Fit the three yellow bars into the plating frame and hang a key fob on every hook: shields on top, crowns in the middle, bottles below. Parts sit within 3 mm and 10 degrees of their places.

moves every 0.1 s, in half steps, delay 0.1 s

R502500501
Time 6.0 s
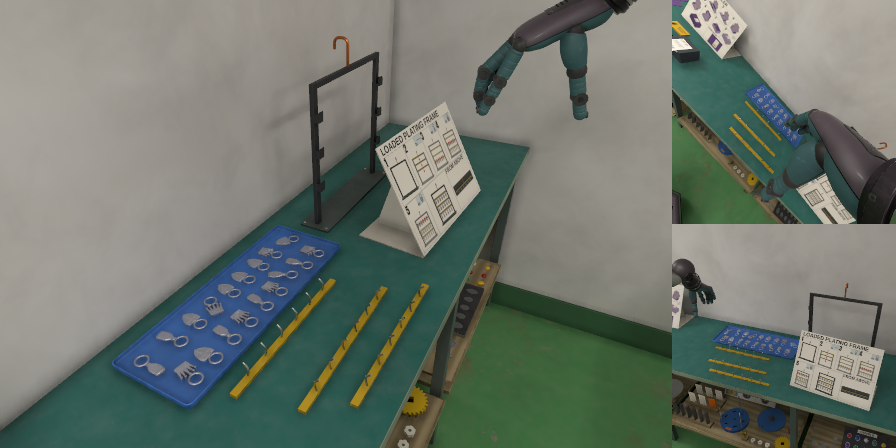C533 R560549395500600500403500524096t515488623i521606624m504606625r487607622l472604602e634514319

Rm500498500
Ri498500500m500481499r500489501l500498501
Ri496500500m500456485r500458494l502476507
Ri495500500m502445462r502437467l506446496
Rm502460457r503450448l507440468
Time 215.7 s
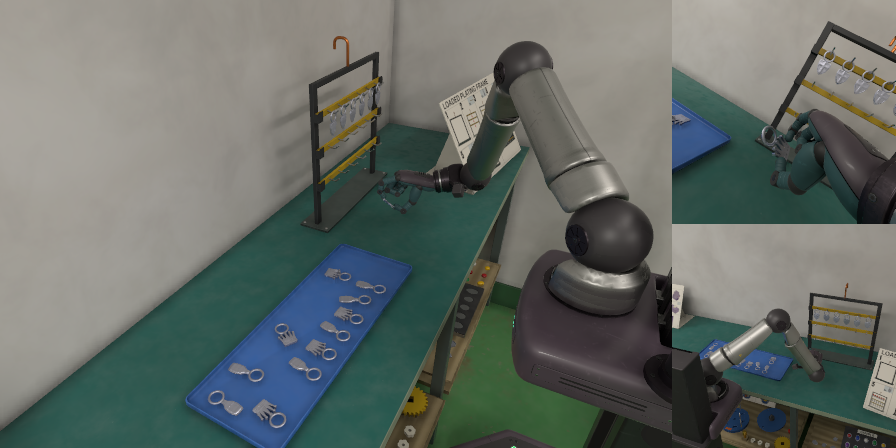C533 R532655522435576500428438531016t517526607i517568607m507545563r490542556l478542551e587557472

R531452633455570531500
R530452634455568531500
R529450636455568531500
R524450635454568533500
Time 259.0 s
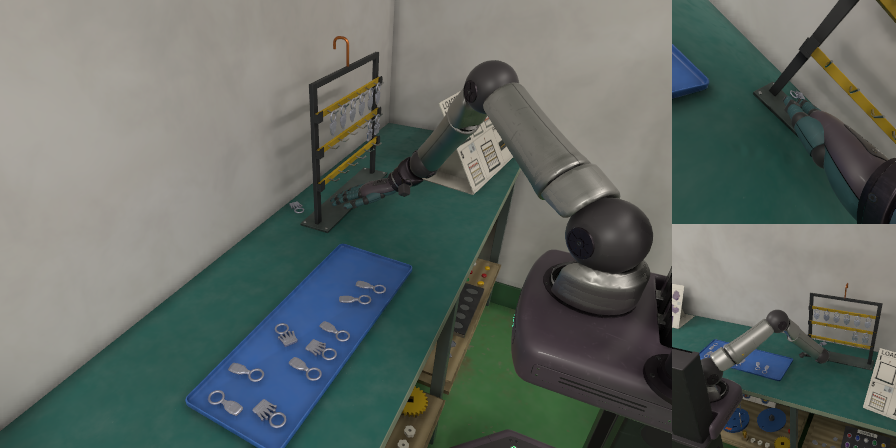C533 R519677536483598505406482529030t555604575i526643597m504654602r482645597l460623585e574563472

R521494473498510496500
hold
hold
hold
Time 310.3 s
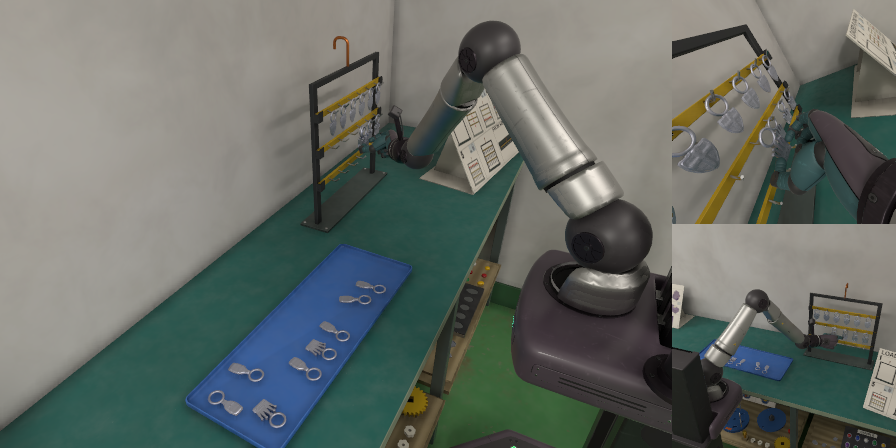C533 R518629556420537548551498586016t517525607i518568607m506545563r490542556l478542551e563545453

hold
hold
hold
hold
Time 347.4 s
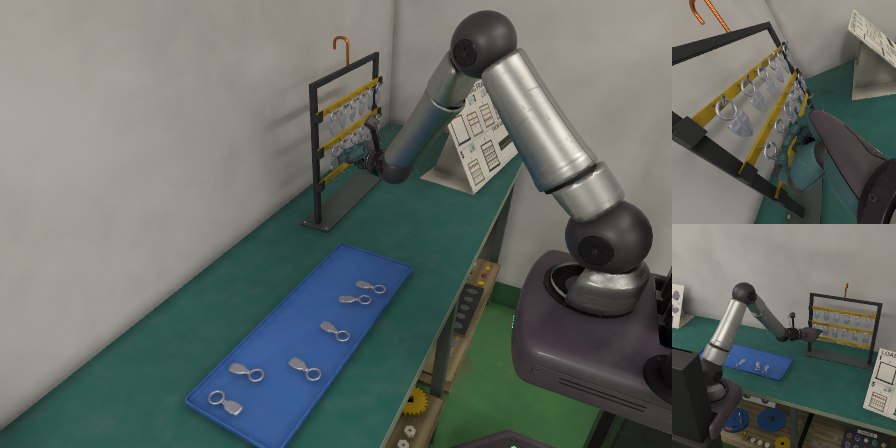C533 R501626534420537547550498586002t518534606i518559607m506544573r490540565l478539559e556540441

R484498508
R489498507
R494498505
R496498502
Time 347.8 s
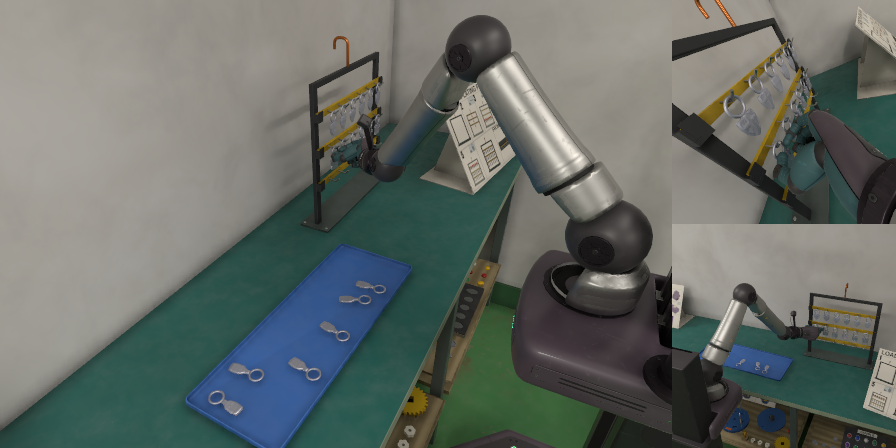C533 R498626535420537547550498586004t518533607i519560608m506544574r490540566l479539560e555541441

hold
hold
hold
R504498498
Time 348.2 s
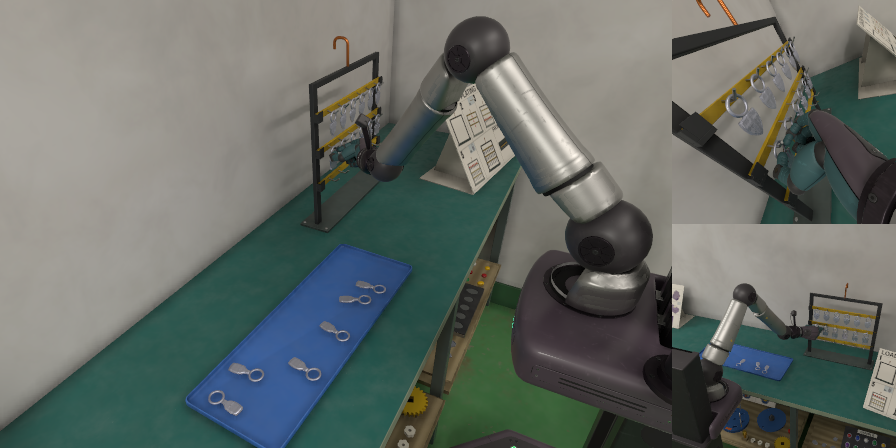C533 R497626536420537547550498586004t518533607i519560608m506544574r490540566l479539560e554542441

R507498498
R512498494
R517500491e499496494
R523506487
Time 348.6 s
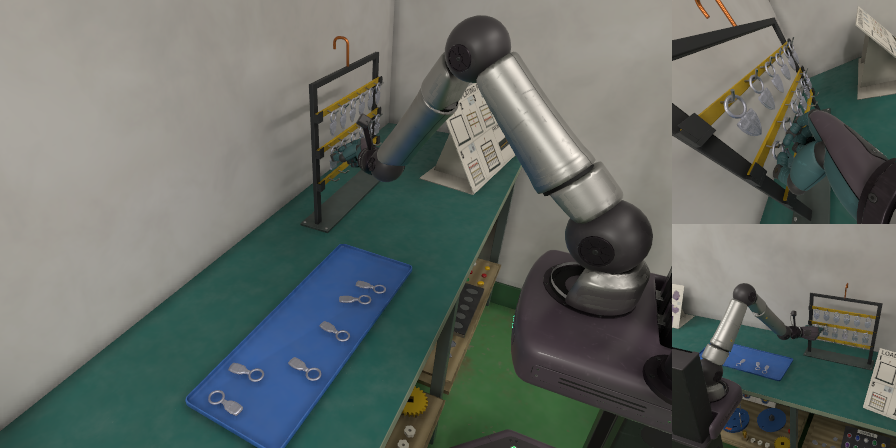C533 R498626535420536547550498586004t518533607i519560608m506544574r490540566l479539560e555541441

R525516484
R523524487
R519528489
R512522494
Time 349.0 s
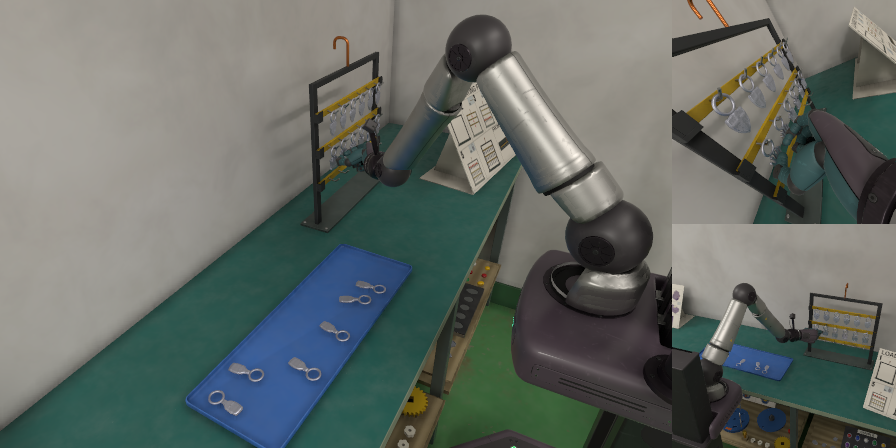C533 R502629533420537547550498586004t518533607i519560608m506544574r490540566l479539560e555541441

hold
hold
hold
hold
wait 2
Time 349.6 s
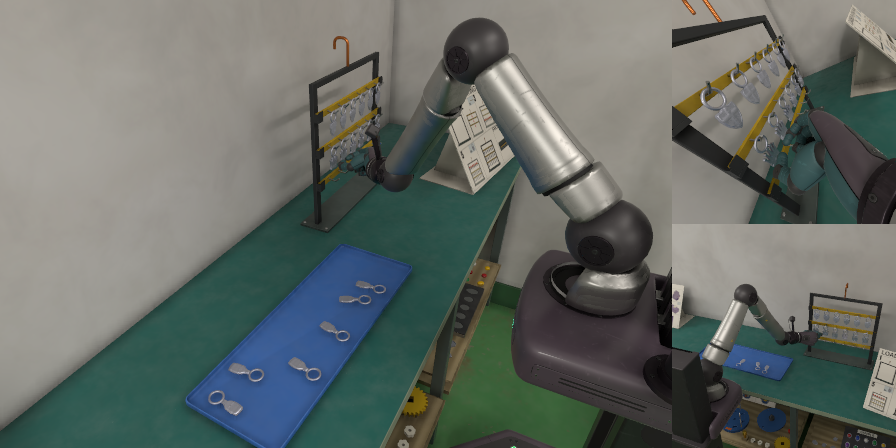C533 R503631533420536547550498586004t518533607i519560608m506544574r490540566l479539560e554542442

R510500490502492494500t499492500i498508500
R518500481505484486500
R526504467510468475500i499506500
R527506458514454465500
R524510446519442456500
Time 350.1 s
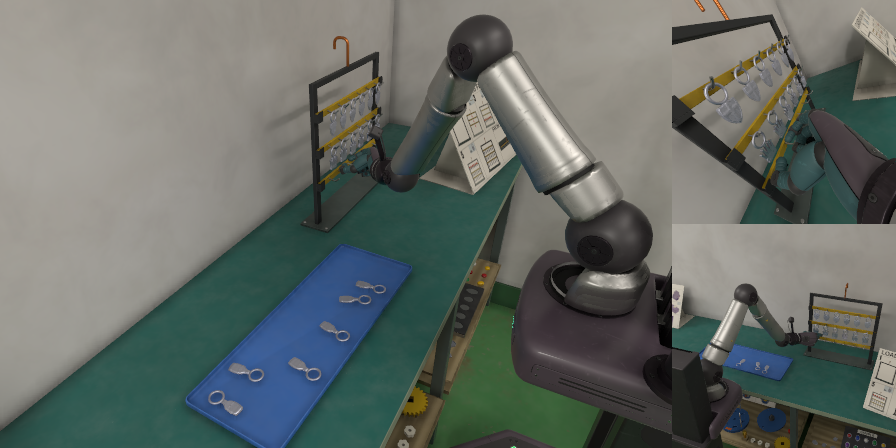C533 R504632530419541542543493590015t517526607i517568608m506544574r490540566l479539560e556541442

R521514438521436453500
R517518429522432452500
R515522425524430453500
R513524421526428454500
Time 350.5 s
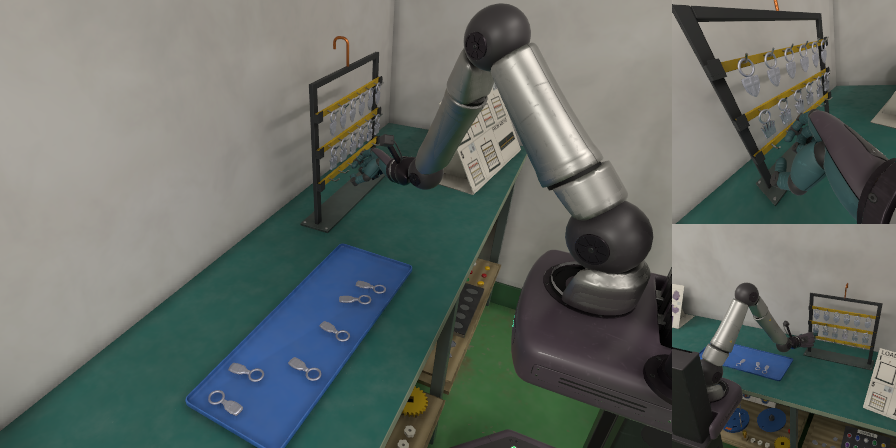C533 R508635520421558521507476597015t517526607i517568608m506544574r490540566l479539560e563537443

R510526419527426458500
R508530418529424459500
R507532416528422464500
R505532418530422468500
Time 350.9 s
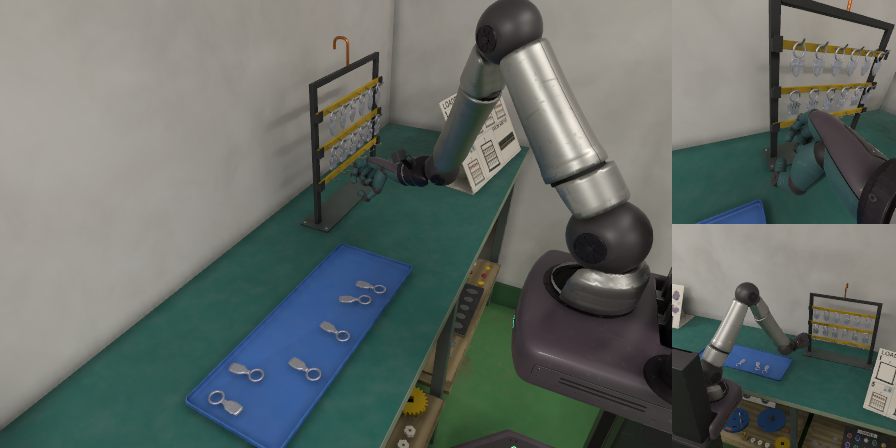C533 R510640507434575501462465586015t517526607i517568608m506544574r490540566l479539560e567535444

R504534420530420470500
R502536423531420473500
R500536424531418476500e477514500
R501536427530418478500
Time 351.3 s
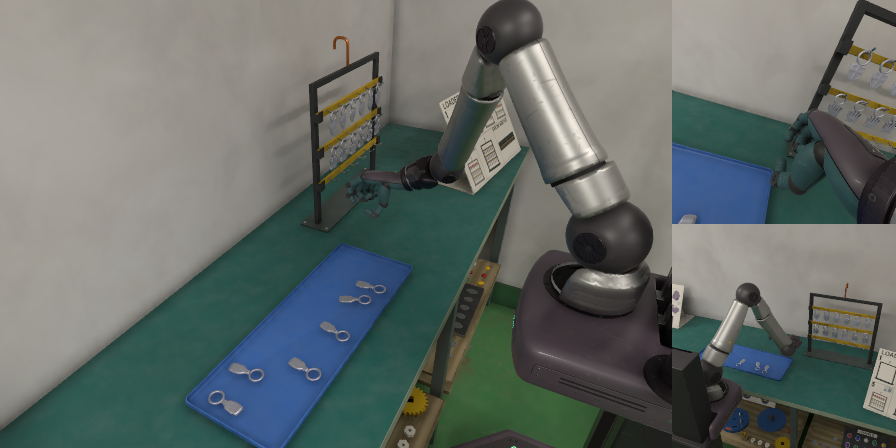C533 R511646493451587489424464554015t517526607i517568608m506544574r490540566l479539560e567536445

R500536432530418480500
R499536433529418482500
R499536439528418484500
R500536442528416484500
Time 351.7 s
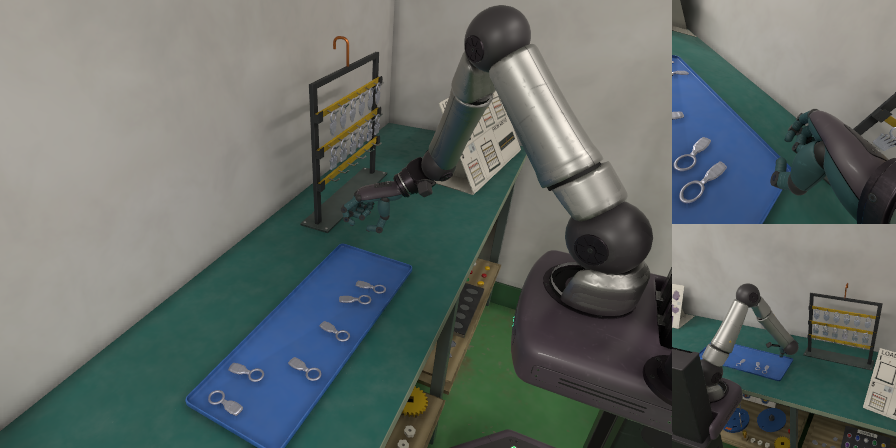C533 R511651483466593486406468513015t517526607i517568608m506544574r490540566l479539560e562539445

R500536444527416485500
R499536446525416487500
R499538449527416488500
R498538453526416490500
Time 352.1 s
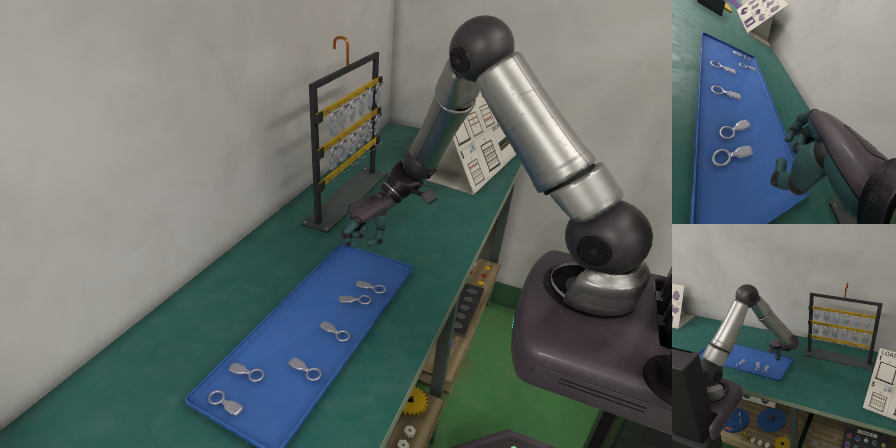C533 R512659472482598490411479458015t517526607i517568608m506544574r490540566l479539560e556542443

R500540457526418490500
R501538463522424492500
R500538467519434492500
R500536477512452494500
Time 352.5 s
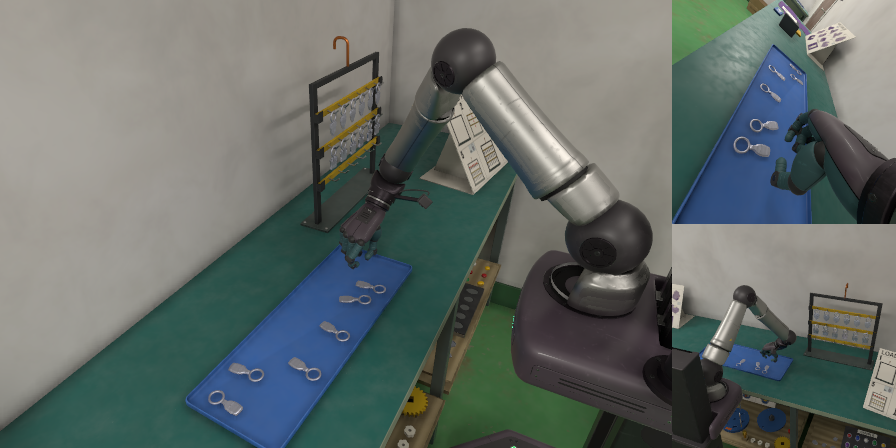C533 R512665466490599497435491424015t517526607i517568608m506544574r490540566l479539560e549546440

R499532484508470496500
R502522491504484498500
hold
hold
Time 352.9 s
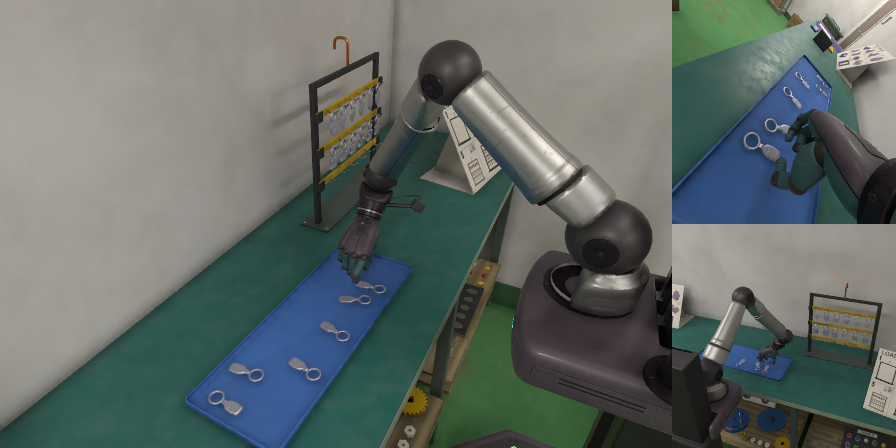C533 R512671463494600502458499409015t517526607i517568608m506544574r490540566l479539560e544550439

hold
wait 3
R502512501
R502526501
R503536500
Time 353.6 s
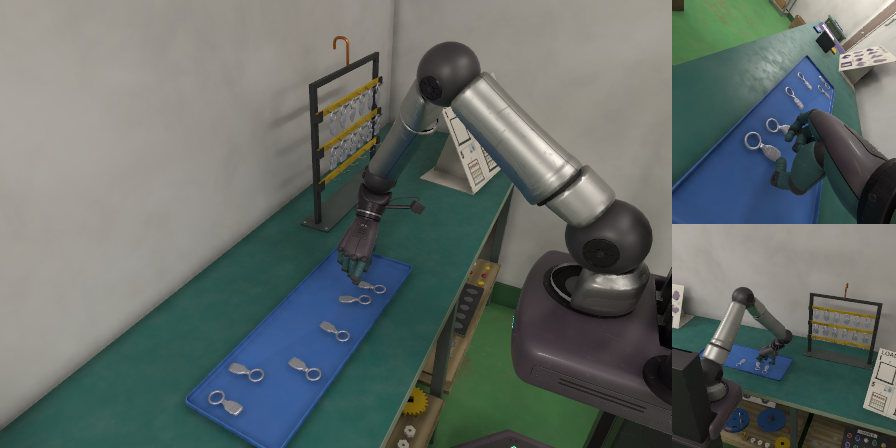C533 R512672462494600503460500409015t517526607i517568608m506544574r490540566l479539560e544550439

R501536498
R501528498
R503520500
R502512501
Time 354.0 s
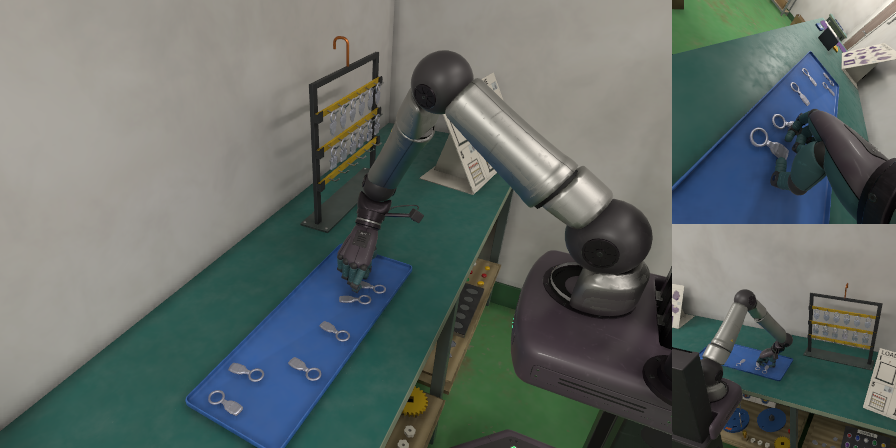C533 R511677462494600502460500409015t517526607i517568608m506544574r490540566l479539560e542554441

hold
hold
Rt500505500i500496501
hold
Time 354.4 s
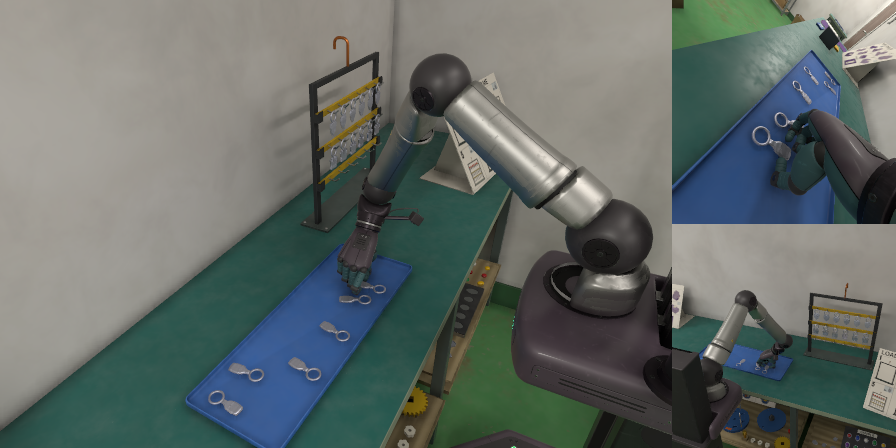C533 R511679462494600502460500409015t517526606i517568607m506544574r490540566l479539560e541555442

R503504500i501496501
Ri501495501
Rt500497500i500499500
Rt501501499i500497499m500500499r500500499l500500499
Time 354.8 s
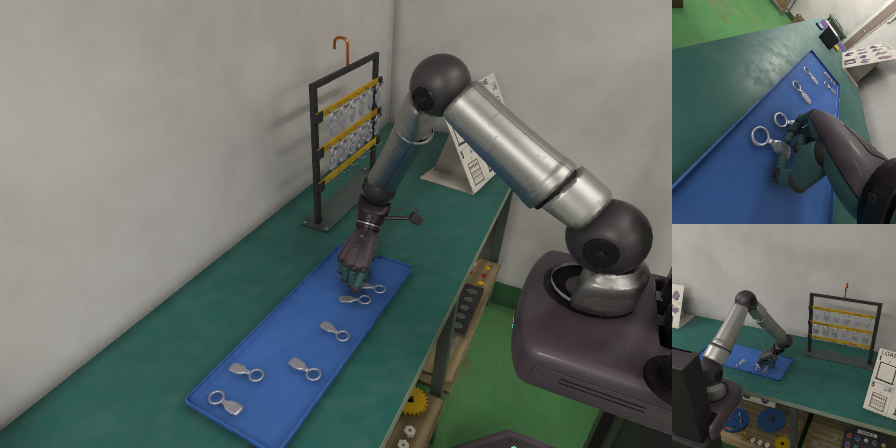C533 R511679462493600502459499409009t517529607i518563608m506544574r490540566l479539560e541555442

Rt501506497i501494497m500500497r500500497l501500497
Rt501509497i501492497
Rt501508497i501493497m500500497r500500497l501501497
Rt501509497i501491497m500500497r500500497l501501497
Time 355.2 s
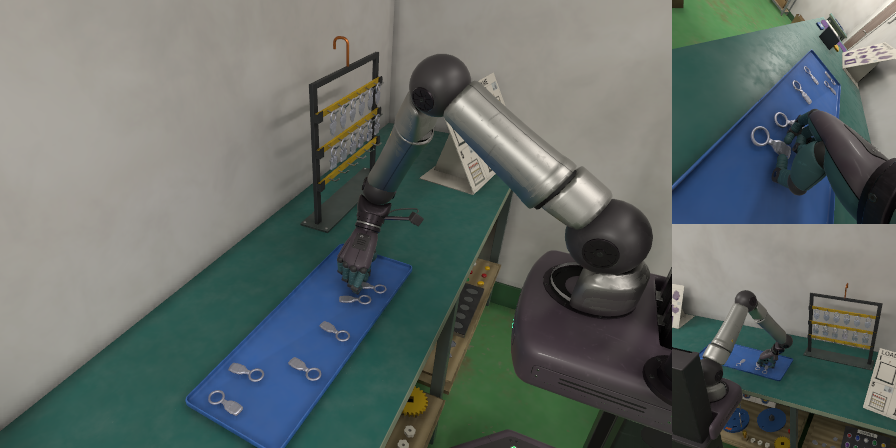C533 R511679462494600502460500409008t517530606i518563607m506544571r490540563l479539557e541555442

Rm500500497
Rt501509496m500500497r500500497l500500498
Ri502490496m500500497l500500498
Rm500500497r500501497l500500498
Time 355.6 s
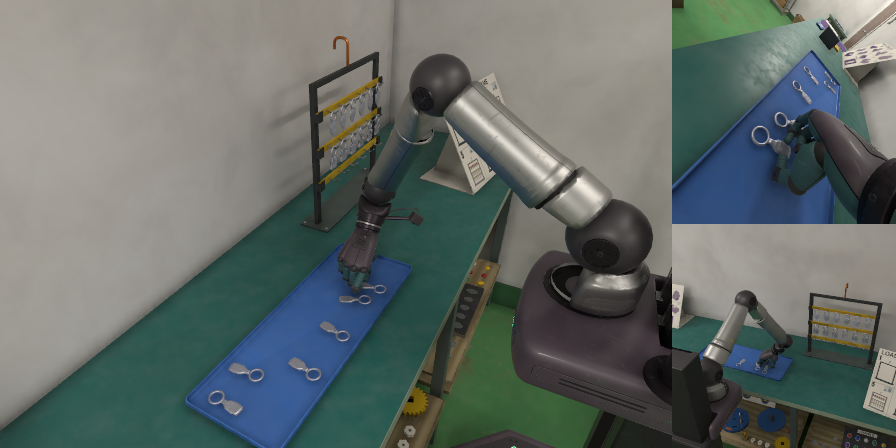C533 R511679462494600502460500409008t518531606i518563607m506544568r490540560l479540554e541555442

hold
Rm500500497r500501498l500501498
hold
R503496502500504500500
R505484506497508500500m500501499r500501499l500501499
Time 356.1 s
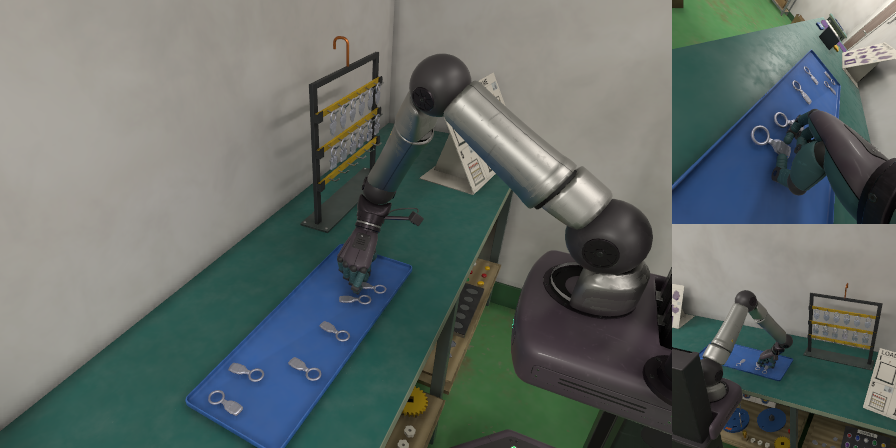C533 R511679462493600502459500409008t518531606i518563607m506544564r490541557l478541551e541555442

R508470519490520503500
R511460534481536505500
R518458552471552508500r499501499
R523462568463564509500
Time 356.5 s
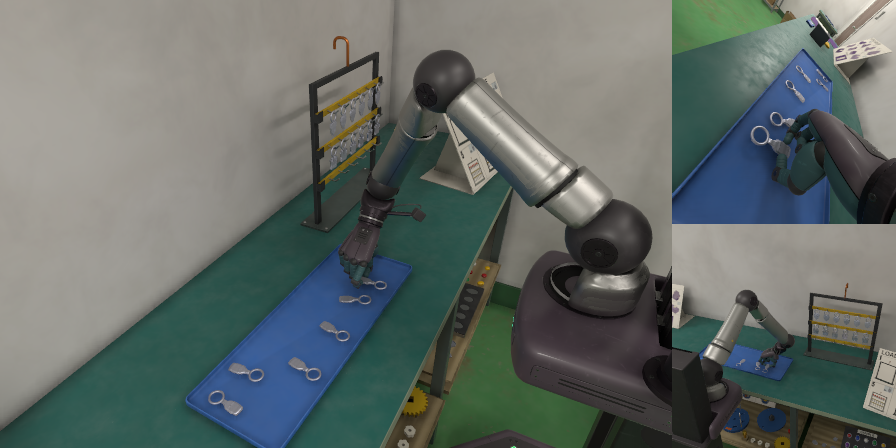C533 R512675465493600499451495413008t518531606i518563608m506545563r490542556l478542551e544554443

R527466582459572511500e561516578
R530470592456576511500e567522580
R532474599456578511500e571526578
R535478605456576514500
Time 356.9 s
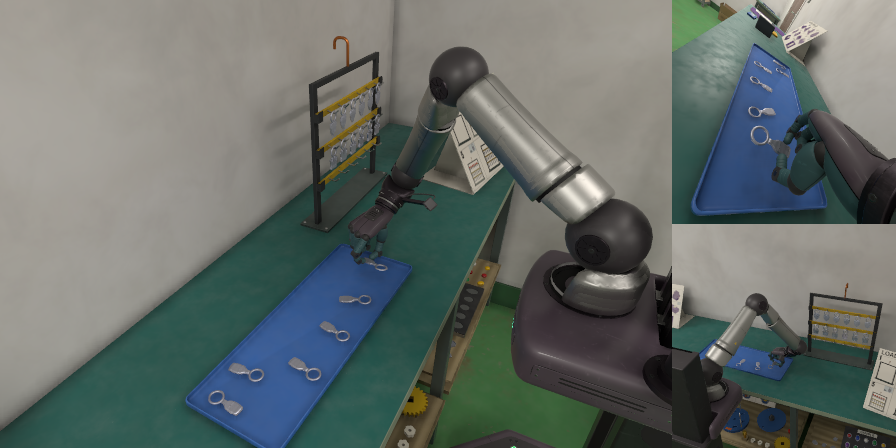C533 R516669476484597481423476441008t518531606i518563608m506545563r490543556l478542550e553555455

R537478612455576516500
R539480619457576517500
R540482625455576518500
R541484630457574520500
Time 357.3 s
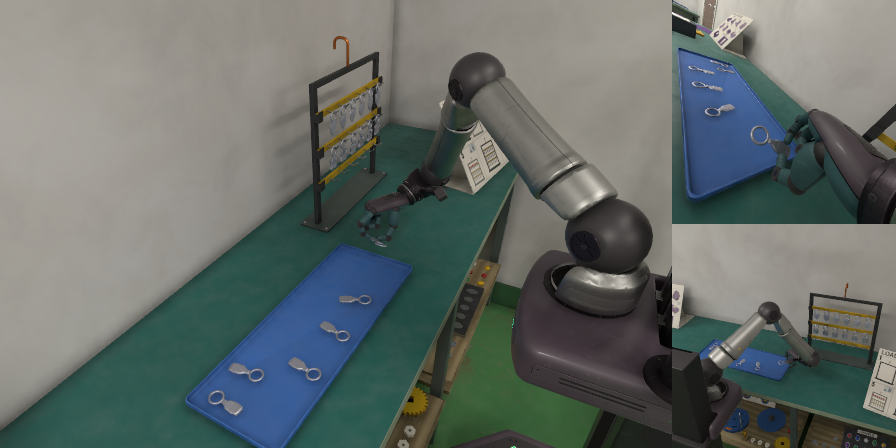C533 R520665494465588468410460487008t518531606i518563608m506545563r490543556l478542550e565561466

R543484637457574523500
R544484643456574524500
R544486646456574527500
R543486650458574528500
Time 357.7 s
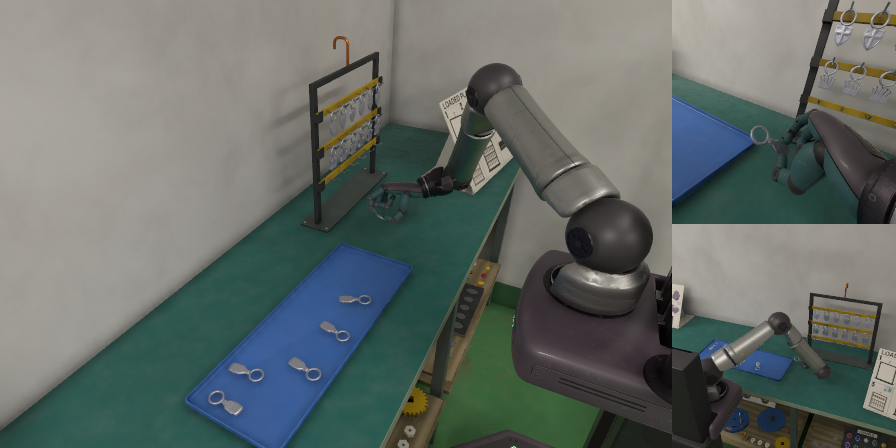C533 R526662516442574467419452535008t518531606i518563608m506545563r490543556l478542550e576568475

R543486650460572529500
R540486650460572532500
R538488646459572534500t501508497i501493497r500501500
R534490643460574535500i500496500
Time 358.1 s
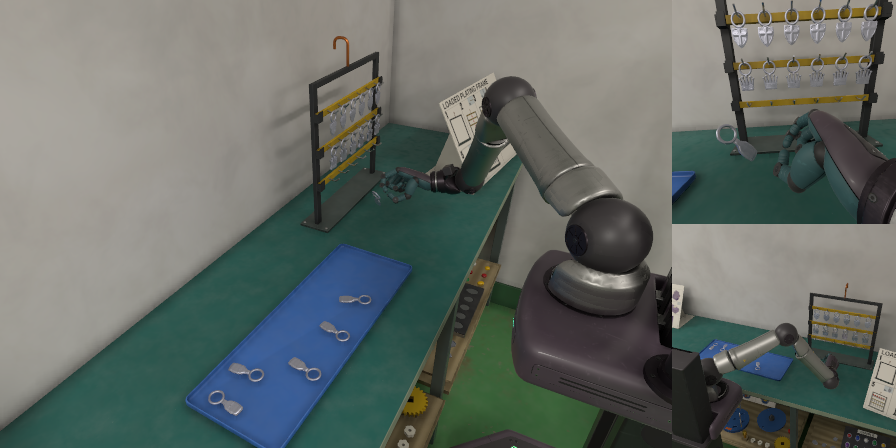C533 R532660542420556479449455574000t518538603i520554604m506545563r490543556l478542550e586576480

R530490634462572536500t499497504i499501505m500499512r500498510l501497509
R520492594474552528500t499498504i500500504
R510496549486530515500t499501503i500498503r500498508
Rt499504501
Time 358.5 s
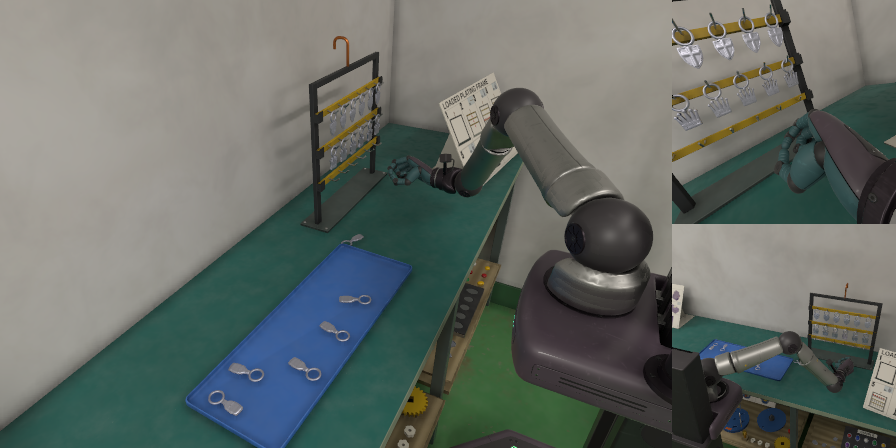C533 R537657565407537503490467594000t518538605i519553607m507543572r490541563l479539557e592582483

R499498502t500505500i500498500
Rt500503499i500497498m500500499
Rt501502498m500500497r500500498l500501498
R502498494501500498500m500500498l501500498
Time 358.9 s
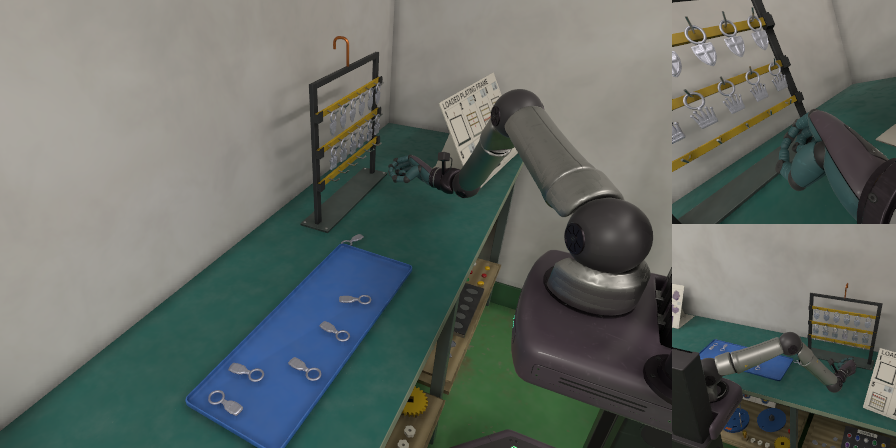C533 R537657567407535507495469595000t517541607i519552609m507544574r490540566l479539559e592582483

R501502483505496491500t500497500i500503499l500500499
R495510468509494479500t500491501i499512500m500500501r500500501l500500501
R478520447514488465500t500487500i498516500m500500502r500500502l500500502
R458530427518486451500t500489501
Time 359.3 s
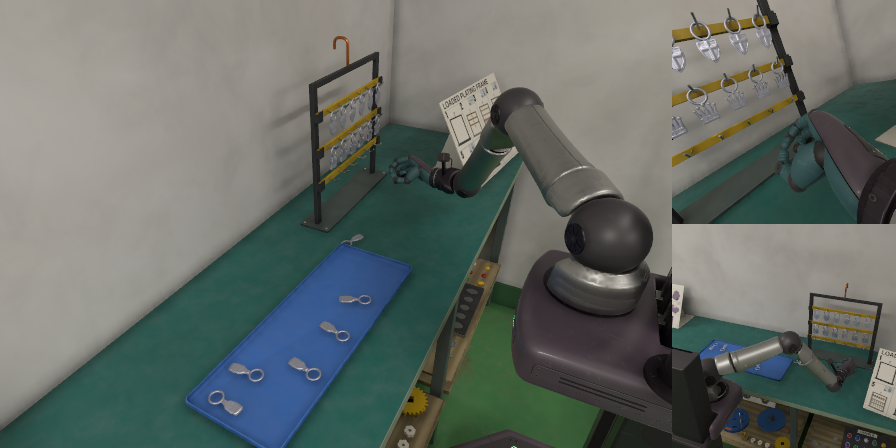C533 R537658565408539506493468594000t517537607i519556608m507544572r490540564l478539558e591581482

R440536408521482440500t500493501
R430534395521480430500t500497500
R427528385519478426500
R428520381516478424500
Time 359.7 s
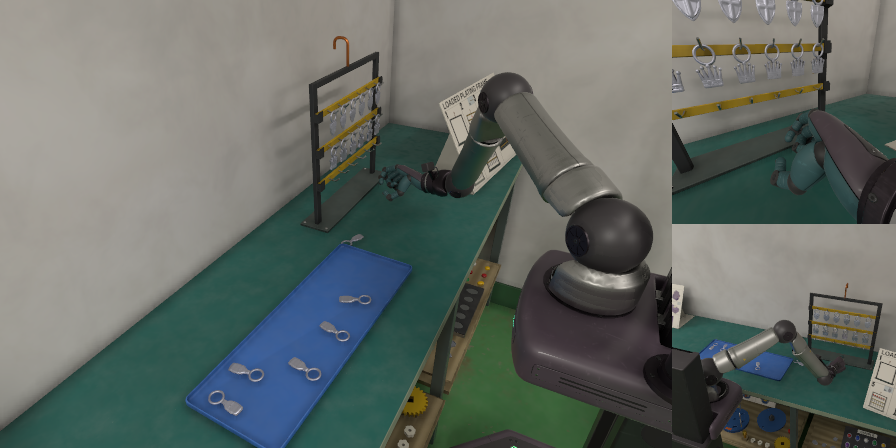C533 R529665552424564505474463589015t517526607i517568608m507544574r490540566l479539560e581571477

R434512380513480421500
R438506381510480422500
R444500383507482422500
R452498392506484426500
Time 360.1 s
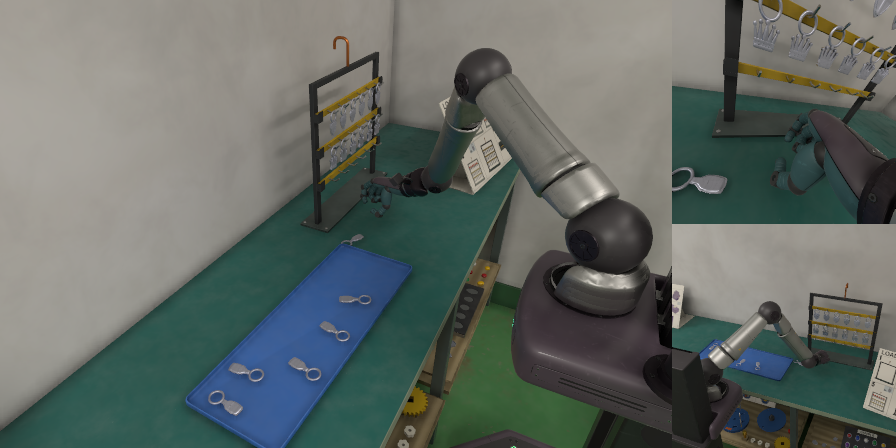C533 R519669533457590504449473582015t518526607i517568608m507544574r490540566l479539560e564557463

R463500408504486432500
R474506426503490444500
R485514451501494460500
R492520468501496476500
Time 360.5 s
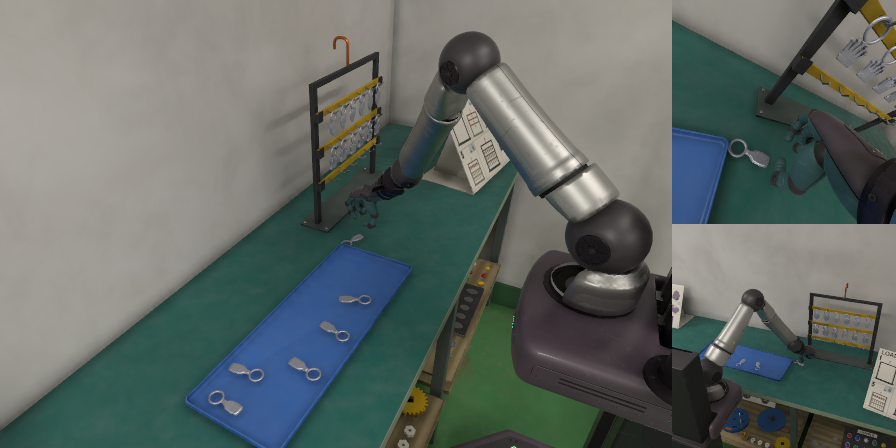C533 R514670517494600504436493577015t518526607i517568608m507544574r490540566l479539560e554548448

R497516485
hold
hold
hold
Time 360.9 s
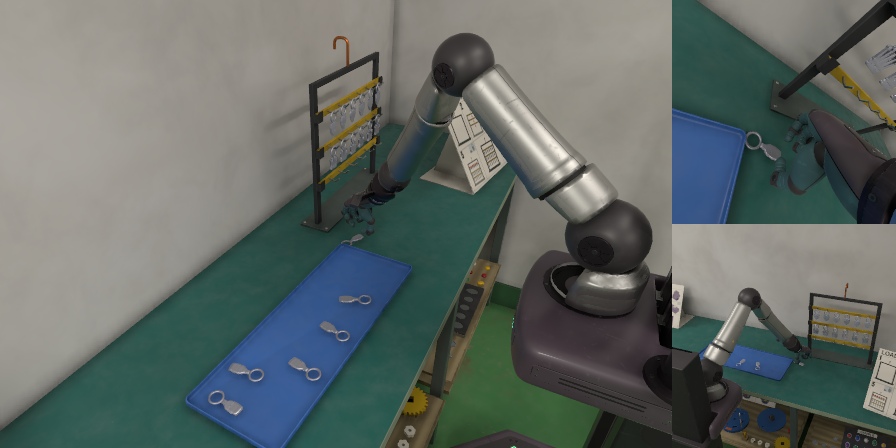C533 R513672513505600505434500575015t518526607i517568608m507544574r490540566l479539560e551548446

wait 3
R515484504503490500500t499496500i499505500
R530468510506480499500
R551444519511468496500e561460512
R557436519516458492500i500501500e562456505
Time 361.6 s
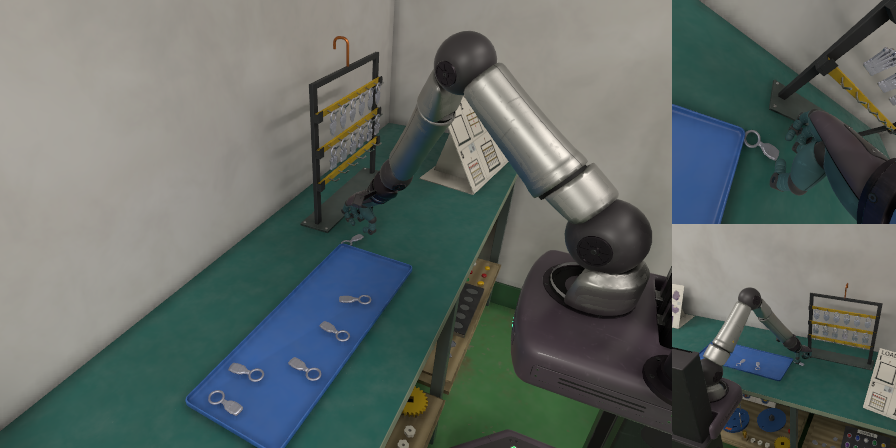C533 R514671514505600506431499572020t517523607i517572608m507544574r490540566l479539560e553547446

R527456501520456488500
R484492478522460484500
R443530459521472483500
R422554450517484485500
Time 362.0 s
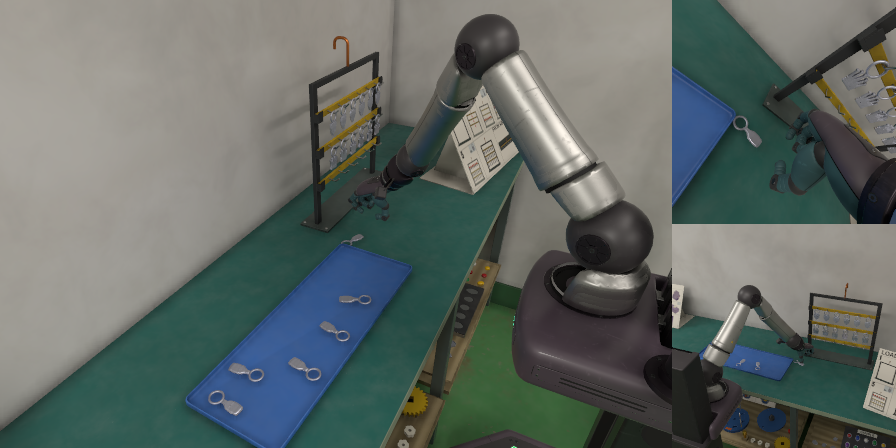C533 R520663516507598516418497557022t517522607i517573608m507544574r490540566l479539560e558542445

R424560454514494488500
R438556462510500490500
R460548477508500493500
R481542488
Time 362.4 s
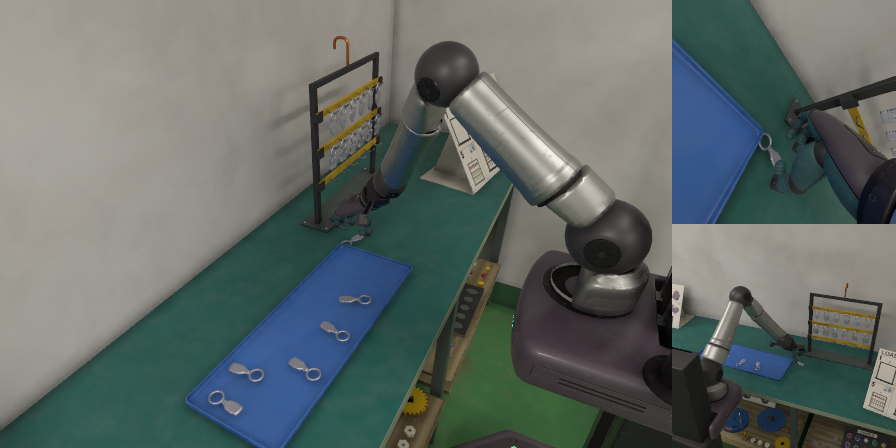C533 R508672509514595527413499549022t517522607i517573608m507544574r490540566l479539560e541551435

R495534496
R501524498t501505500i501495500
R503516500
Ri500495500
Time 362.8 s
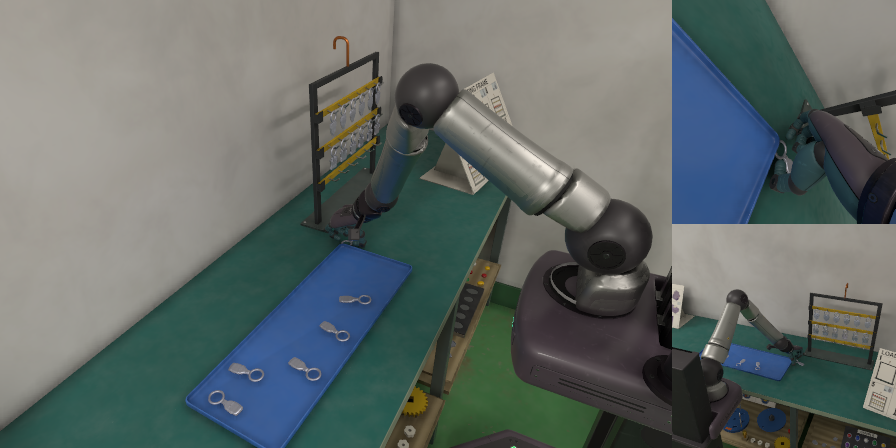C533 R505679507516595528413500549020t517523607i517572608m507544574r490540566l479539560e534557432

Ri500495500
Rt500501500i501495500
Rt499497500i500495500
Rt499499499i500499499
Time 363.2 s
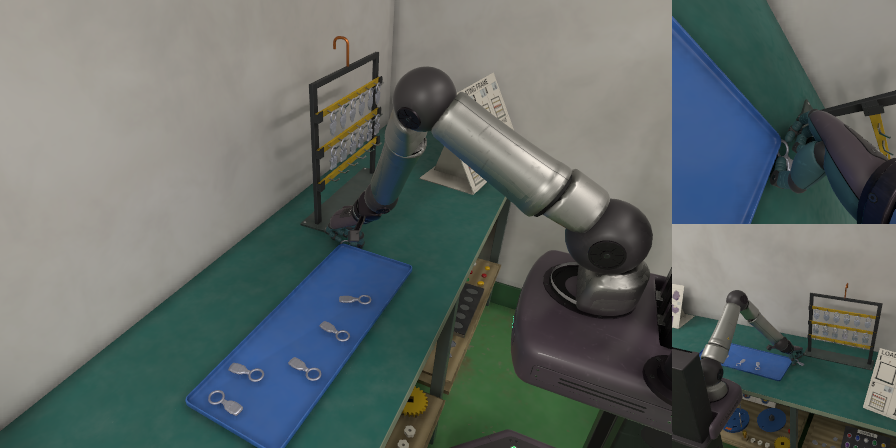C533 R505679507515595528413499549014t518526607i517567608m507544574r490540566l479539560e534558432

Rt500503498i501497498m500500498r500500498l500500498
Rm500500497r500500497
Ri500497499m500500497r500500497l501500497
Ri500496500m500500497r500500497
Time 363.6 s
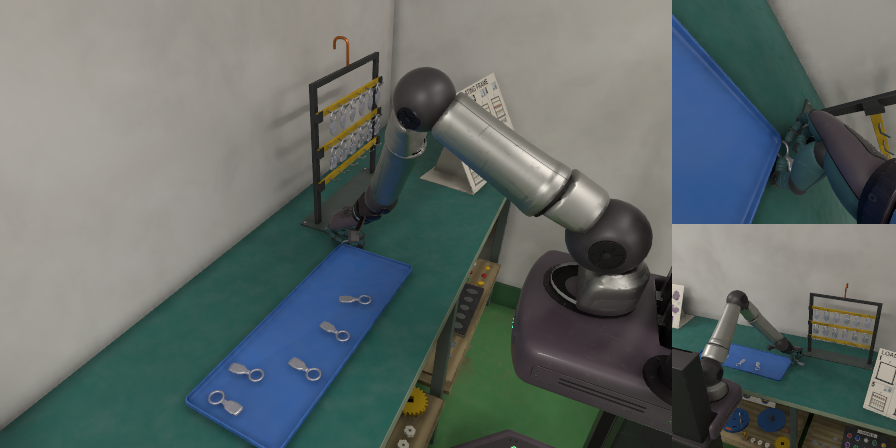C533 R505679507515595528413500549014t517526606i518566607m507544572r490540564l478539558e534558432

Rm500500497r500501498l501501498
Rr500501498
hold
hold
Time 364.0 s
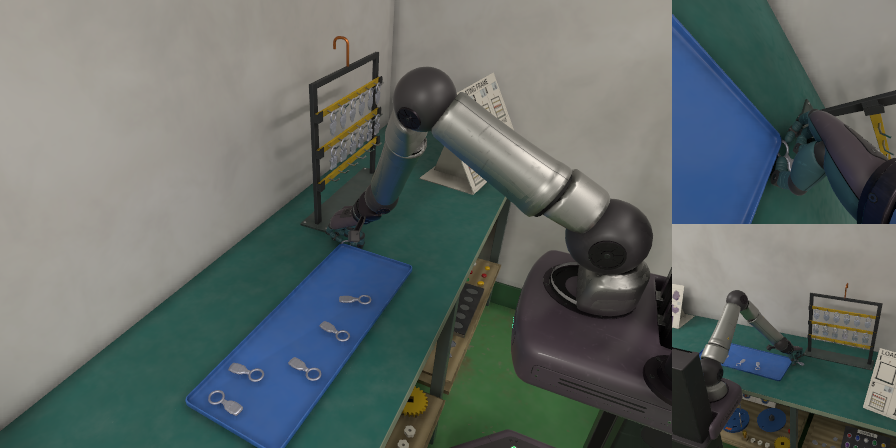C533 R505679507515595528413500549013t517527606i517566607m507544568r490541561l479540555e534558432

R503500500
R504496501
R504490501
R505482504
R513472510t500502499i501495498m500500498r500501498l500500499
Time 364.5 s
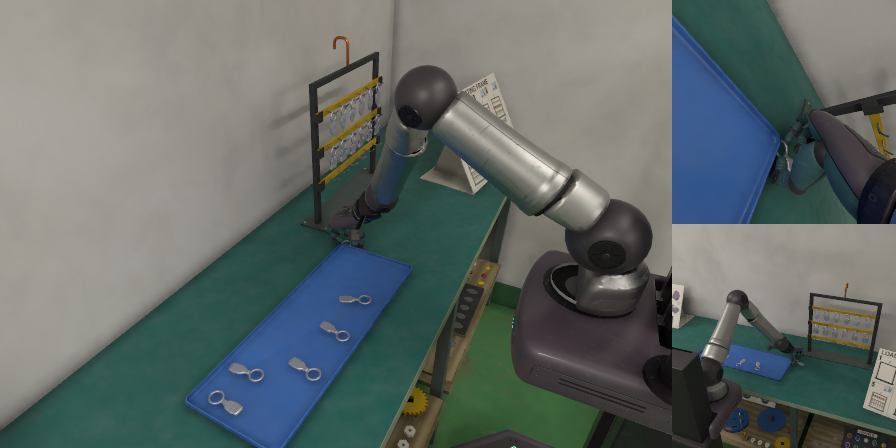C533 R505679507516595528413500549013t517527606i517566608m507544568r490541561l479540555e534557432

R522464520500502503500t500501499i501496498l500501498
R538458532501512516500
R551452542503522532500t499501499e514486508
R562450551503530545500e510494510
